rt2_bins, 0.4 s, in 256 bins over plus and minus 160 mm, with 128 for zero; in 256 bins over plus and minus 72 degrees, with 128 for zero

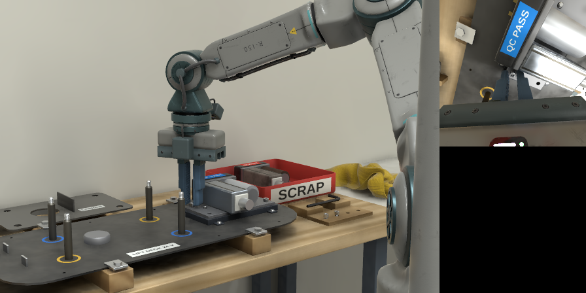R 597 44 866, 0 0 -100, -80 -61 0, 13. Camera -495 608 1192, 85 -49 -19, -49 -87 0

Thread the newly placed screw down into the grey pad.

0 128 128 128 128 128 219 226
